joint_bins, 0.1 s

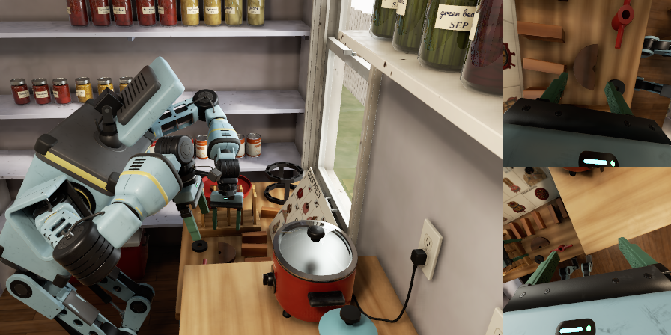R joints 147 53 -81 120 -76 102 -112, 442 -234 369, 26 0 -97, 0 -100 0, 110. L joints 142 36 -126 114 -76 46 -22, 461 112 115, 0 -31 -95, -100 -2 1, 70. Torso joints 338. Base. Camera 638 -1146 1004, -6 89 -46, 100 8 1

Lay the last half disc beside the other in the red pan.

134 126 131 124 132 133 127 255 130 126 126 131 118 127 147 162 118 128 128 128
